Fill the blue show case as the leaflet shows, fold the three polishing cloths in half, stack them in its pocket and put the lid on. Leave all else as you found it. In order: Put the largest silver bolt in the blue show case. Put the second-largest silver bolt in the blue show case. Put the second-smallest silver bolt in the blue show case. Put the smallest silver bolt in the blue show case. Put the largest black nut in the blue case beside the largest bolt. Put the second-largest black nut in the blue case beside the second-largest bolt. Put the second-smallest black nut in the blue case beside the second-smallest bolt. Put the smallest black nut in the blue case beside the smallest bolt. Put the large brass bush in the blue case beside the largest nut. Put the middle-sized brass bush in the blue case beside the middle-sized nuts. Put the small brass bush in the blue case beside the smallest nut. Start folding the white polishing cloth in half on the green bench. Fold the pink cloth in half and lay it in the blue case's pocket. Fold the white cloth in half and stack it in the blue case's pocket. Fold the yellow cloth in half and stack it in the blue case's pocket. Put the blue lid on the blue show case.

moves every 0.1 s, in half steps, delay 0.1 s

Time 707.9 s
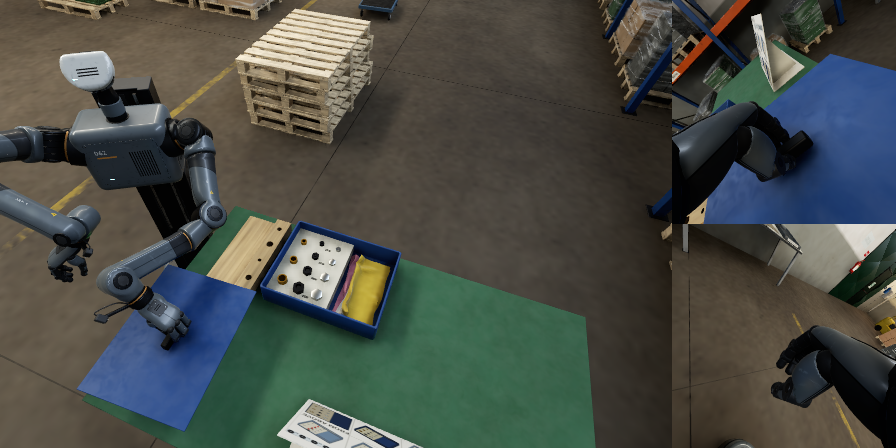C549 R303747402500600501409500459022t517528624i525566625m506566624r486566621e257647422 L391748356499600499406499534012t517468623i525440624m506440625r486441621e401725446

L510494508500504500500
L514494512500506500500r500505498
L518496514500508500500
L524496516500510500500
L526494518500512500500
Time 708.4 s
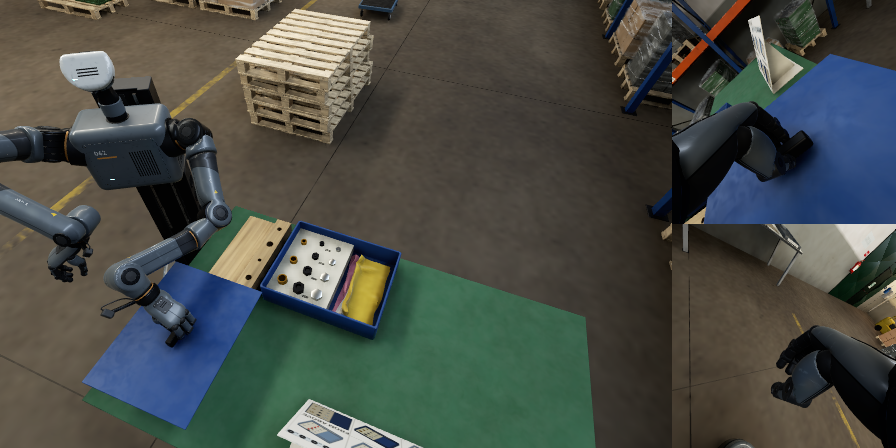C549 R303747402500600501409500459022t517528624i525566625m506566624r486566621e257647422 L394748358499600499408499540012t517468623i525440624m506440625r486441621e405727448

L530494520500514500500
L534494524500514500500e544508528
L540494526500516500500
L544496528500518500500
L548494530500520500500
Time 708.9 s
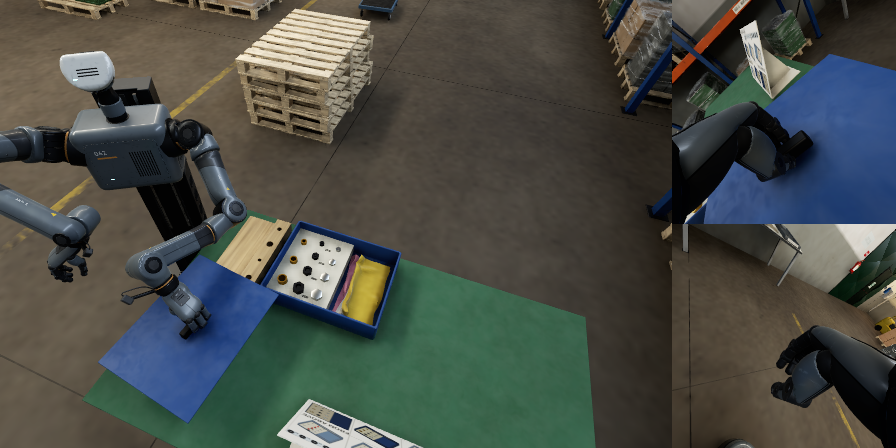C549 R303747402500600501409500459022t517528624i525566625m506566624r486566621e257647422 L404748364499600499415500552012t517468623i525440624m506440625r486441621e416730456

L550494532500522500500
L554494536500524500500
L558494536500524500500
L558494536500524500500
L558494538500524500500e546494560
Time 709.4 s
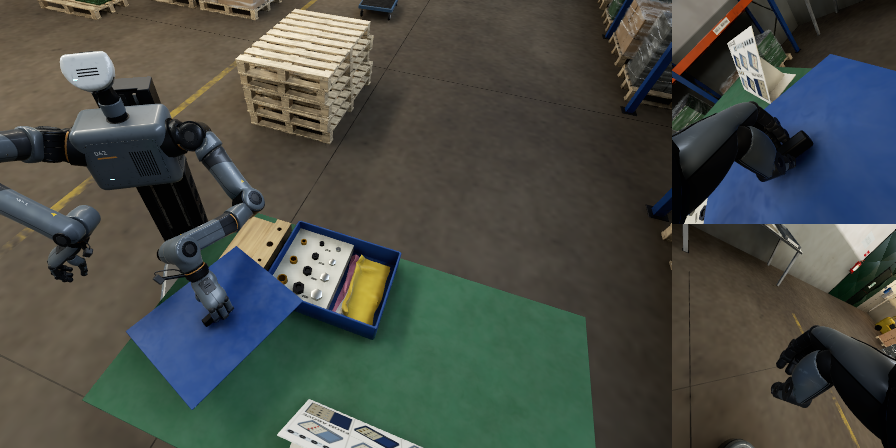C549 R303747402500600501409500459022t517528624i525566625m506566624r486566621e257647422 L419747373499600498428500570012t517468623i525440624m506440625r486441621e428733470

L558494538500524500500e544490562
L558494536500526500500e538490560
L556494536500526500500e534490560
L556492536500524500500
L558494538500524500500
